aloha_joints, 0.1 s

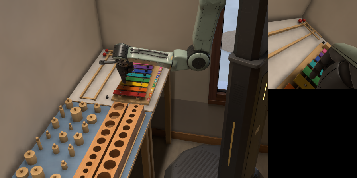R joints -35 2 100 -39 -100 82, 490 126 828, 1 -3 -100, 57 -82 3, 16, tips 19 32 149, 20 81 150, 8 53 89, -13 48 80. Torso joints 711. Base. Camera -510 1148 1814, 54 -59 -60, -77 -63 -8
[-0.605, 0.027, 1.753, -0.687, -1.737, 1.437, 0.14, 0.019, 0.032, 0.149, 0.020, 0.081, 0.150, 0.008, 0.053, 0.089, -0.013, 0.048, 0.080, 0.711, 0.000, 0.000, 0.000]

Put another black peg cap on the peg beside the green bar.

[-0.671, 0.125, 1.631, -0.680, -1.756, 1.504, 0.14, 0.019, 0.032, 0.149, 0.020, 0.081, 0.150, 0.008, 0.053, 0.090, -0.013, 0.048, 0.079, 0.711, 0.000, 0.000, 0.000]
